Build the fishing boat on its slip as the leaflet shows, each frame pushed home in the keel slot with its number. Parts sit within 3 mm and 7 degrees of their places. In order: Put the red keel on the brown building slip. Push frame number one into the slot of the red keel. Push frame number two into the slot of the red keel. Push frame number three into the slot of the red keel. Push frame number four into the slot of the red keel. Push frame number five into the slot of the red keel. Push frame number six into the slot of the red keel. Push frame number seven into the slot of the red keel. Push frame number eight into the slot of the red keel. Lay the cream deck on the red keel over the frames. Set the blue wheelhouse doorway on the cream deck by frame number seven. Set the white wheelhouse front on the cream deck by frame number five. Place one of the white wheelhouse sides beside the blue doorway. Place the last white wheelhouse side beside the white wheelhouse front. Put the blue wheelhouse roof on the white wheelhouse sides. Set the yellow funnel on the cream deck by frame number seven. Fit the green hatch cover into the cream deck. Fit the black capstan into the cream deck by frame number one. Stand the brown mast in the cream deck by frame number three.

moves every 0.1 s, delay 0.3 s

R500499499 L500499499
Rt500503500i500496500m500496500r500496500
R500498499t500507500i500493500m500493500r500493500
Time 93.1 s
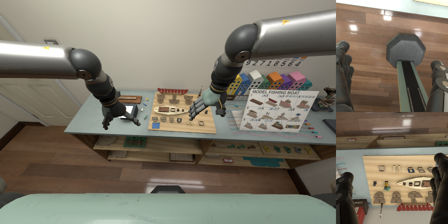C551 R543602329500600500400500500126t500425645i523574647m500574647r477574647e604507293 L444614325500600499600500498126t500576645i523426647m500426647r477426647e382517292 E500551

Rt500510500i500490500m500490500r500490500
Rt500510500i500490500m500490500r500490500
Rt500509499i500490499m500490499r500490499
Rt500507499i500490499m500490499r500490499
Rt500506500i500489500m500489500r500489500
Rt500506500i500489500m500489500r500489500
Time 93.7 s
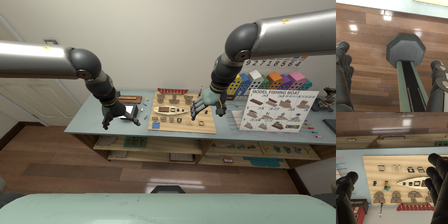C551 R543602329500600500400500500114t500433646i523565647m500565647r477565647e604506293 L444614325500600499600500498126t500576645i523426647m500426647r477426647e382517292 E500551

R500499498t500508500i500489500m500489500r500489500
R501498497t500509500i500489500m500489500r500489500
Rt500509500i500488500m500488500r500488500
Rt500509500i500488500m500488500r500488500
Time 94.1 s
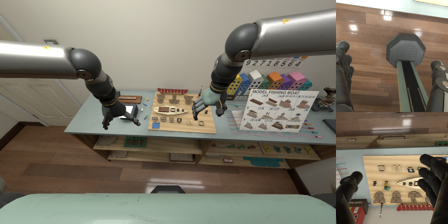C551 R543602329500600500400500500090t500441645i523550647m500550647r477550647e604506293 L444614325500600499600500498126t500576645i523426647m500426647r477426647e382517292 E500551

Rt500510500i500488500m500488500r500488500
Rt500510500i500488500m500488500r500488500
Rt500510500i500488500m500488500r500488500
R500499499t500510500i500488500m500488500r500488500
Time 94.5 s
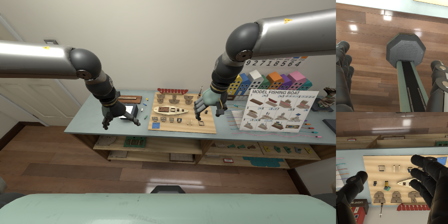C551 R543602329500600500400500500068t500451645i523536647m500536647r477536647e604506292 L444614325500600499600500498126t500576645i523426647m500426647r477426647e382517292 E500551

R500495499t500511500i500488500m500488500r500488500e499496501 L501495498e501496501
R500487499t500512500i500495500m500495500r500495500e499488501 L501487498e501488501
R500482498t500512500i500495500m500495500r500495500e499482502 L500481499e501482502
R500481498t500513499e499482502 L500481499e501482502
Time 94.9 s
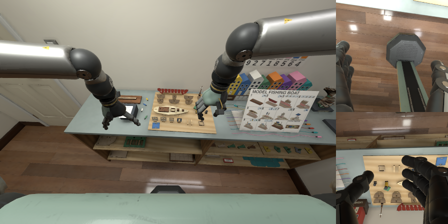C551 R543602329500600500400500500046t500460645i523524647m500524647r477524647e604506292 L444614325500600499600500498126t500576645i523426647m500426647r477426647e382517292 E500551

R500487499t500513499e499488502 L500487499e501488502
Rt500506498i500496499m500496499r500496499
Rt500501500i500499500m500499500r500499500
Rt500502500
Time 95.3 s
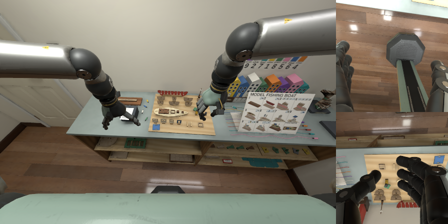C551 R543602329500600500400500500023t500474645i523515647m500515647r477515647e604506292 L444614325500600500600500498126t500576645i523426647m500426647r477426647e382517292 E500551

Rt500503500i500499500m500499500r500499500
Rt500510496i500495498m500495498r500495498
Rt500501500i500501500m500501500r500501500 B501500501
Rt500500501 B503501507
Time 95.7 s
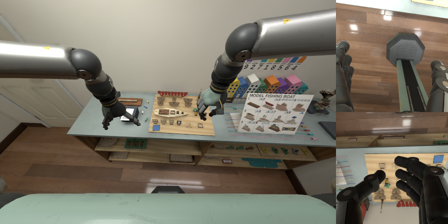C551 R543602329500600499400500500015t500480645i523513647m500513647r477513647e604506292 L444615325500600499600500498126t500576645i523426647m500426647r477426647e382517292 E500551

R500499499t500498502 B508503517
B514505528
B519507539
B523508548
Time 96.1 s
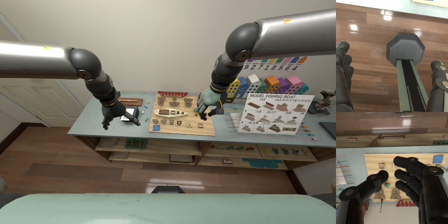C550 R543602329500600500400500500010t500485644i523512646m500512646r477512646e604506293 L444614325500600500600500498126t500576645i523426647m500426647r477426647e382517292 E500551

B526510556
B530512563
B532513569
B535514575
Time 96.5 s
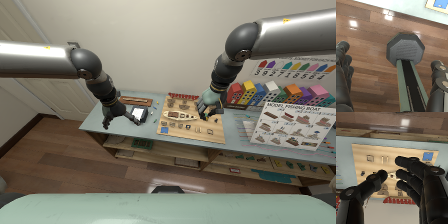C551 R543602329500600500400500500012t500484645i523514646m500514646r477514646e604506293 L444615326500600499600500498126t500576645i523426647m500426647r477426647e382517292 E500551

B536514577
B537515579
B536515579
B536515577
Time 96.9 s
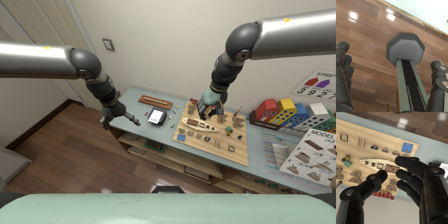C551 R543602329500600500400500500012t500484645i523514646m500514646r477514646e604506292 L444614325500600499600500498126t500576645i523426647m500426647r477426647e382517292 E500551

B535514574
B532513569
B529512564
B526510556
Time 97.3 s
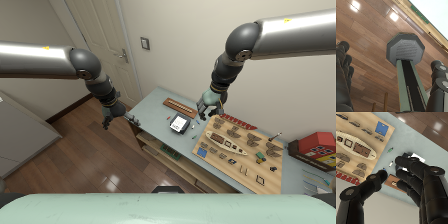C551 R543602329500600499400500500012t500484645i523514646m500514646r477514646e604506292 L444615325500600499600500498126t500576645i523426647m500426647r477426647e382517291 E500551

B523508548
B518506538
B514505529
B509503518
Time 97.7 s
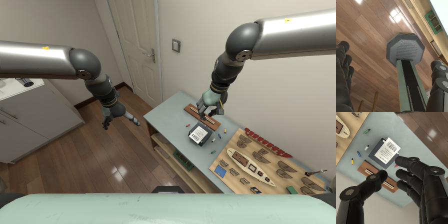C551 R543602328500600499400500500012t500484645i523514646m500514646r477514646e605506292 L444615325500600499600500498126t500576645i523426647m500426647r477426647e383517291 E500551

hold
hold
hold
B500500500 E492500
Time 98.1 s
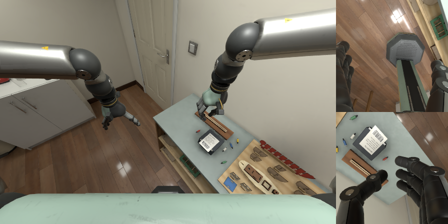C551 R543602328501600499400501500012t500484645i523514646m500514646r477514646e605506291 L444615325500600499600500498126t500576645i523426647m500426647r477426647e383517291 E500551

E470499
E438497
E405496
E380495
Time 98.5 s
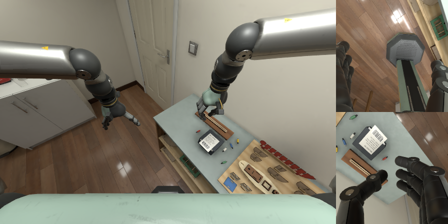C550 R542601329500600500400500499012t500484645i523514646m500514646r477514646e604506293 L443614325500600500600500499126t500576645i523426647m500426647r477426647e382517292 E500551

E369495
E374495
E394496
E427497
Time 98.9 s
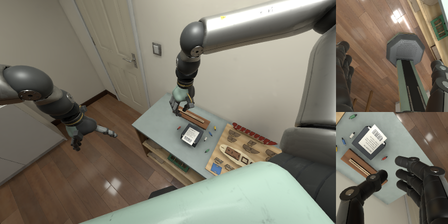C550 R514602337500600500404500473012t500484645i523514646m500514646r477514646e583507319 L420615306500600499597500526126t500576645i523426647m500426647r477426647e370517257 E484550

hold
hold
hold
hold
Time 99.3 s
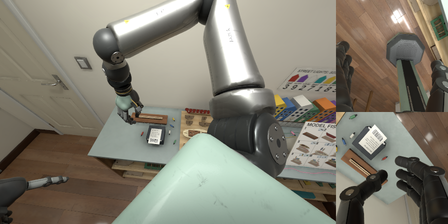C549 R456602330500600500433500426012t500484645i523514646m500514646r477514646e524507350 L392615254500600500568500573126t500576645i523426647m500426647r477426647e375518186 E452549

hold
hold
hold
hold
R500501500499499500500
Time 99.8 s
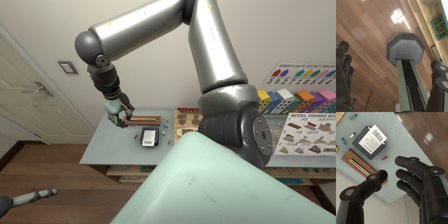C548 R450602327501600500437500422012t500484645i523514646m500514646r477514646e517507352 L391615248501600500564500577126t500576645i523426647m500426647r477426647e378518179 E449549

R499503500498497501500
R498505501496496502500e503514509
R497508502495495503500e506521513
R497511505494493505500e509524514
R496513507493492506500e512527515
R497515510492492507500e515531515
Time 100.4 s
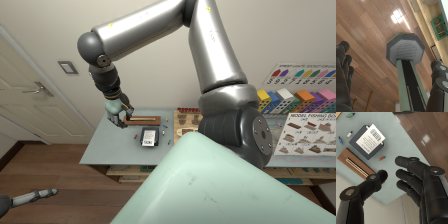C548 R449604327499600496440497420012t500484645i523514646m500514646r477514646e518510354 L391615248501600500564500577126t500576645i523426647m500426647r477426647e378518179 E449549

R500518513492491508500e519535514
R502520518493491508500e523539514
R506524523494492509500e526540511
R512528529496493509500e530539508
